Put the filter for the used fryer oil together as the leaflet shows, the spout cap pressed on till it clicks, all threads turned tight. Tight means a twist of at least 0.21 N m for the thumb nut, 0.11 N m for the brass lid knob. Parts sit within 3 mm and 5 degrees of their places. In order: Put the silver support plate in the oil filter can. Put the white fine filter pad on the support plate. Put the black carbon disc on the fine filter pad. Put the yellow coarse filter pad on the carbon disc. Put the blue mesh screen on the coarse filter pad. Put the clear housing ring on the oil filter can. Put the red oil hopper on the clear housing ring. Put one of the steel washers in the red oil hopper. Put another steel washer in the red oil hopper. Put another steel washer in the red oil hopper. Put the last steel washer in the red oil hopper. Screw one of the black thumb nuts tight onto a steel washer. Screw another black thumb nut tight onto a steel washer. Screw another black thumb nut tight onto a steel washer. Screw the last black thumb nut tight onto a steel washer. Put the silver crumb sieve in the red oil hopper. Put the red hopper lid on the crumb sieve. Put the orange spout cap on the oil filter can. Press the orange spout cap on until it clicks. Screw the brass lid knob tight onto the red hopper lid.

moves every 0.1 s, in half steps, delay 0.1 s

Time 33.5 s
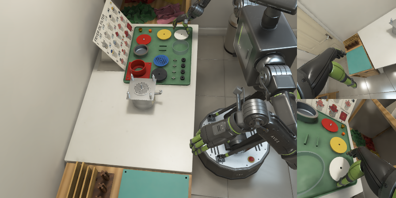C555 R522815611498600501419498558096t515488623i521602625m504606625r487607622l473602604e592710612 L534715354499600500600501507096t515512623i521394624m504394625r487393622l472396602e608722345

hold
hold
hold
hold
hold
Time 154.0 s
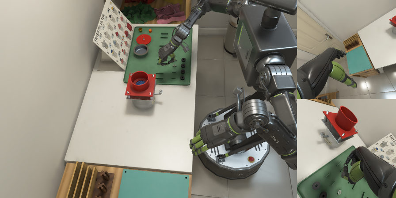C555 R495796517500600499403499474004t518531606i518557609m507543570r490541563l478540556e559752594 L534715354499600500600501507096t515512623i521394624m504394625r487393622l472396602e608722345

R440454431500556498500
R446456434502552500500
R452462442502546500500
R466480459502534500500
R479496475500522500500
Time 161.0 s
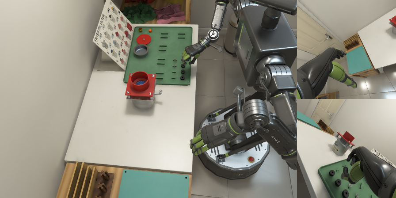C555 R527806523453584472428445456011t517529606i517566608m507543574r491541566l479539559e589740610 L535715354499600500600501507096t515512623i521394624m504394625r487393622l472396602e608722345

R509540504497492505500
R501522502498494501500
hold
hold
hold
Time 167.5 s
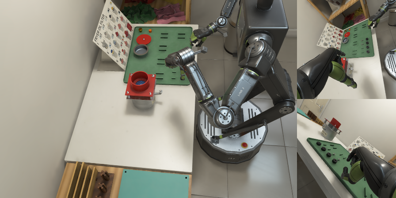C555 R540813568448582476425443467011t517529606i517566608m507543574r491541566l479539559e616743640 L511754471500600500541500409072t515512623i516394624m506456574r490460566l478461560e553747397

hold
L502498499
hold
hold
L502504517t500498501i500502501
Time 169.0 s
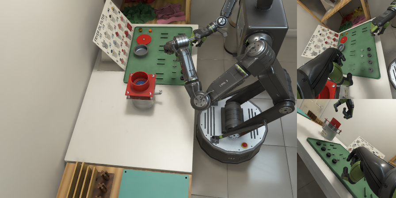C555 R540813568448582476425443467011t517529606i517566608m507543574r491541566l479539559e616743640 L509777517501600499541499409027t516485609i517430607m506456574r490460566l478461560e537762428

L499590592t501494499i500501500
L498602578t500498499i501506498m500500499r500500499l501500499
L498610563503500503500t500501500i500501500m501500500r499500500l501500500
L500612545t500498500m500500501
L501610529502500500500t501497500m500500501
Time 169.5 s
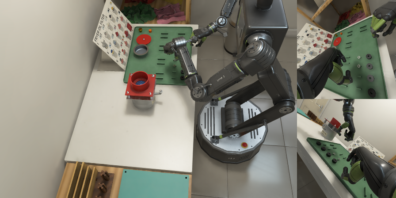C555 R540813568448582476425443467011t517529606i517566608m507543574r491541566l479539559e616743640 L508804540500600500541500409019t517479606i517433607m507457574r490460566l479461559e540772447

L501590513t501495499i501505499m500500499r500500499l500500499
L500566502t500498500i500499500m500500499r501500500l500501500
L500538500t500499500i500499500m499500500
L500516498m500500501l500500501
hold
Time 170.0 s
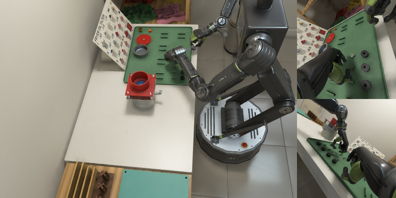C555 R540813568448582476425443467011t517529606i517566608m507543574r491541566l479539559e616743640 L508822543500600500540500409015t517474606i517432607m506457574r490460566l479461560e546778451

L501500496
L500500498
hold
hold
hold
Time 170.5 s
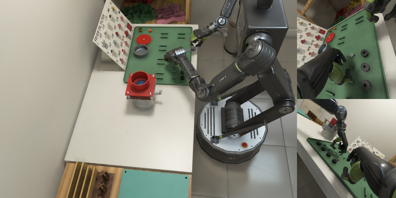C555 R540813568448582476425443467011t517529606i517566608m507543574r491541566l479539559e616743640 L507823543500600500541500409015t517474606i517432607m506457574r491460566l479461560e546779451

L504510501
L504524501
L504530501
L502524499
L502512499
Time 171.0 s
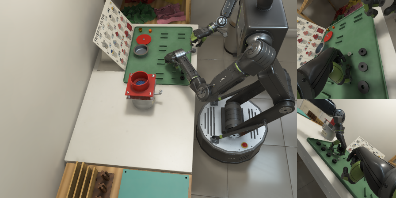C555 R540813568448582476425443467011t517529606i517566608m507543574r491541566l479539559e616743640 L508829544500600500541500409015t517474606i517432607m506457574r491460566l479461560e548780452

hold
hold
Lt500495500i500504500
hold
Li500504500
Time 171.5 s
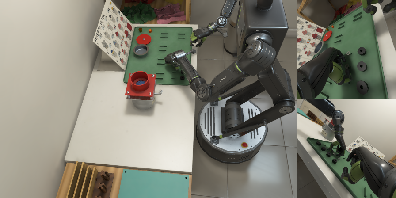C555 R540813568448582476425443467011t517529606i517566608m507543574r491541566l479539559e616743640 L508830544500600500541500409012t517472606i517434607m506457574r491460566l479461560e548780452

L500498498t500498500i500504500
Li500504500
Lt500498500i500505500
Lt500497500i500505500
Lt500497500i500505500
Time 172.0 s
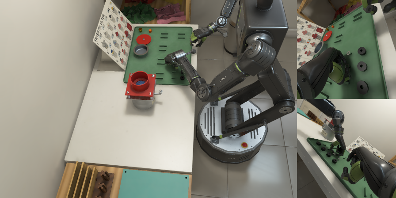C555 R540813568448582476425443467011t517529606i517566608m507543574r491541566l479539559e616743640 L508830544500600500541500409005t517468606i518440608m506457574r491460566l479461560e548780452

Lt500497500i500505500
Lt500500499i500501499l500500499
Lt501499498i501502498m500500497r499500498l500500498
Lt501498498i501503498r499500497l501500497
Lt500497499m500500497
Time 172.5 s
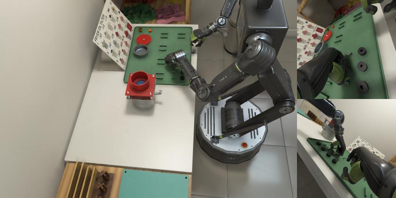C555 R540813568448582476425443467011t517529606i517566608m507543574r491541566l479539559e616743640 L508830544500600500541500409003t517468606i518442608m506457574r490460566l478461559e548780452

Lm500500497r500500497l501500498
Lm500500497l500499498
L502494499r500499498
L500480498
L499462498500498500500t500498499i500503499
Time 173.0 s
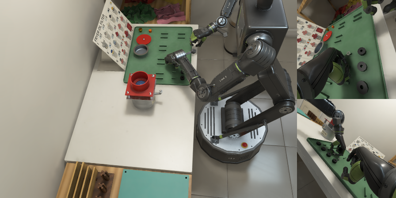C555 R540813568448582476425443467011t517529606i517566608m507543574r491541566l479539559e616743640 L508829544500600500541500409003t517467607i519442608m507457569r490459561l479460555e548780452

L497442493500494500500m500500501
L494424488500490500500r500500501l500500501
L483406476500486500500t500499499
L470396462500484500500m500500501
L455400444500482500500
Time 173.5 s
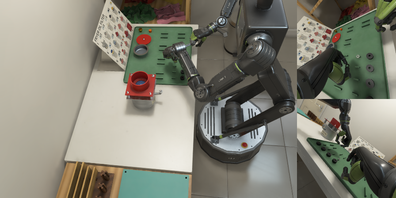C555 R540813568448582476425443467011t517529606i517566608m507543574r491541566l479539559e616743640 L505809540500600501549500413003t517467607i518442608m507457569r490459562l478460556e544777450

L446410432500482500500r500500501l501501501
L438420422500482500500m500500501
L431432416498482500500
L428442413498482500500
L426448411500482500500
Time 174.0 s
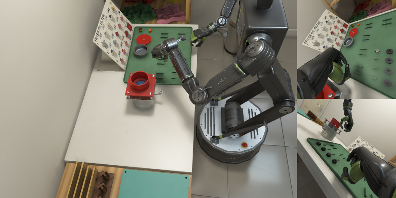C555 R540813568448582476425443467011t517529606i517566608m507543574r491541566l479539559e616743640 L488788520500600500563500422003t517467607i518442608m507457571r490459563l479461557e537767440

L427454409500482500500
L425456407500482500500
L423456406500482500500
L425456409500482500500
L425458407500480502500
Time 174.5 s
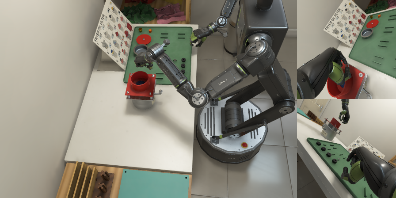C555 R540813568448582476425443467011t517529606i517566608m507543574r491541566l479539559e616743640 L467775495500600500575500434003t517467607i518442608m507457571r490459563l479461557e534758430

L424464404500480502500
L422482404500482500500
L425502409500482500500
L440534424498482501500
L455562444500484502500
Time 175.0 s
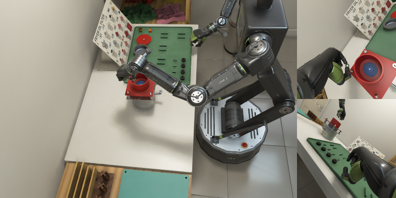C555 R540813568448582476425443467011t517529606i517566608m507543574r491541566l479539559e616743640 L446771470501600501586500449003t517467607i518442608m507457571r490459563l479461557e531748427

L478570472500490502500
L494560490500494502500
L500536498
L502516500
hold
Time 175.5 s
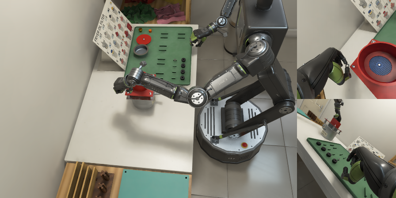C555 R540813568448582476425443467011t517529606i517566608m507543574r491541566l479539559e616743640 L441786465500600501589500455003t517467607i518442608m507457571r490459563l479461557e532752428

hold
L502500499
hold
hold
hold
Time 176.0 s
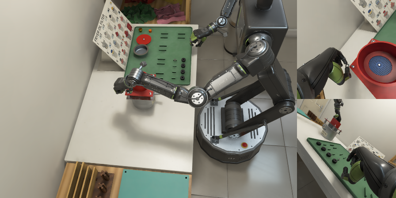C555 R540813568448582476425443467011t517529606i517566608m507543574r491541566l479539559e616743640 L441786465500600501589500455003t517467607i518442608m507457571r490459563l479461557e532753428

L505502503
L508508508
L510512509
L508510508
L505506503500498500500
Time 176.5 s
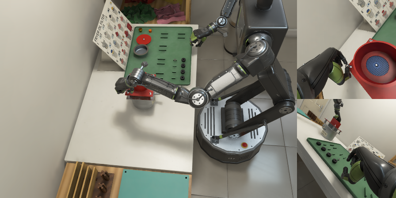C555 R540813568448582476425443467011t517529606i517566608m507543574r491541566l479539559e616743640 L443789466500600500589500455003t517467607i518442608m507457571r490459563l479461557e533754428

L504506501
hold
L502504499
hold
L500502500
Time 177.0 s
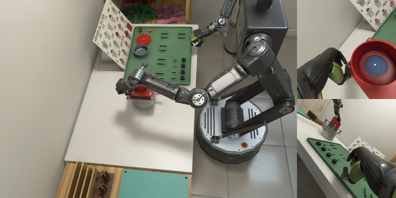C555 R540813568448582476425443467011t517529606i517566608m507543574r491541566l479539559e616743640 L443790467500600500590500456003t517467607i518442608m507457571r490459563l479461557e533755428

L500502500
L502504499i500502499
Lt500499500i500501500
Lt500501500i500499500
Lt500504501i500497500
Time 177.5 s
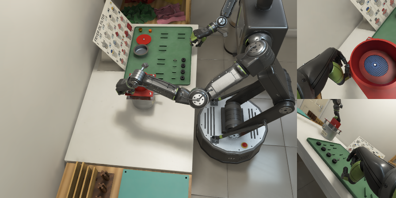C555 R540813568448582476425443467011t517529606i517566608m507543574r491541566l479539559e616743640 L443792467500600500590500455003t517467607i518442609m507457571r490459563l479461557e533755428

Lt500506501i499494500
Lt500504500i499493499m500500502r500500501l500500501
Lr500500502l500500502
Lt500500499m500500503
Lr500500502
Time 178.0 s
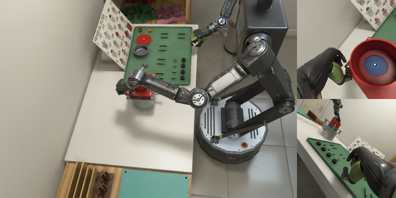C555 R540813568448582476425443467011t517529606i517566608m507543574r491541566l479539559e616743640 L443792467500600500590500456012t517472607i517434608m507457572r490459565l479461558e533755428

hold
hold
hold
L502480500t500502500i500498500e495488495
L502460500500502500500
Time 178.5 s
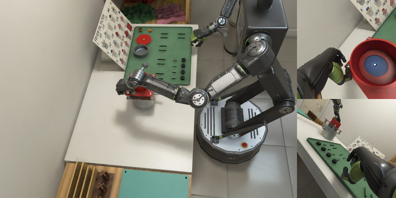C555 R540813568448582476425443467011t517529606i517566608m507543574r491541566l479539559e616743640 L443791467500600500590500456012t518472607i517434608m507457574r490459566l479461559e533755428

L507438504500506500500
L515428516500510500500
L533430543500514500500
L554442570500516500500
L568474588500516500500
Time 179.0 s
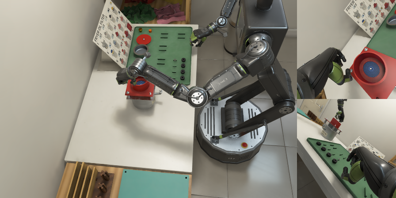C555 R540813568448582476425443467011t517529606i517566608m507543574r491541566l479539559e616743640 L448775474500600500585500448015t518474607i517432608m507457574r490459566l479461559e531750427

L576502598500518500500
L577524600500518498500
L576534598500518498500
L574538595500518500500
L574538595500518500500
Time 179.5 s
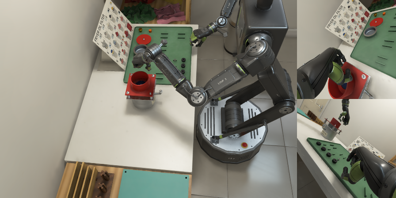C555 R540813568448582476425443467011t517529606i517566608m507543574r491541566l479539559e616743640 L468779500500600500576500434015t518474607i517432608m507457574r490459566l479461559e533757432

L575538593502518499500
L574538595502518499500
L573538593500518500500
L574538595500520500500e507522551
L573544593500518500500e511522552
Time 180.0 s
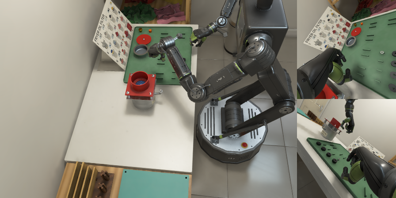C555 R540813568448582476425443467011t517529606i517566608m507543574r491541566l479539559e616743640 L488790527500600500563500422015t518474607i517432608m507457574r490459566l479461559e536766443

L570550588502518500500
L566562585502518500500
L560574576500518500500
L550584559500516500500
L538586542502514500500
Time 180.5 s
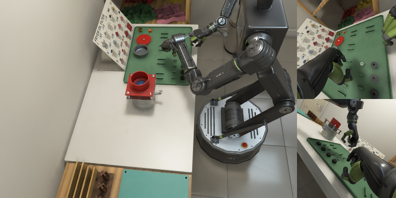C555 R540813568448582476425443467011t517529606i517566608m507543574r491541566l479539559e616743640 L505807551500600499549499413015t518474607i517432608m507457574r490459566l479461559e540773458

L519574523502512500500
L510558509502510500500
L504536501
L502514499
L500502498
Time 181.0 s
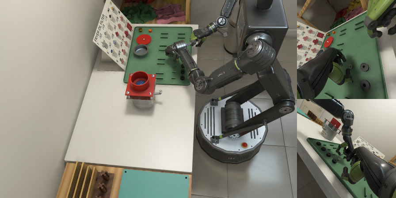C555 R540813568448582476425443467011t517529606i517566608m507543574r491541566l479539559e616743640 L509824555500600500541500409015t518474607i517432608m507457574r490459566l479461559e546778462

L500500498500502500500
hold
hold
hold
hold
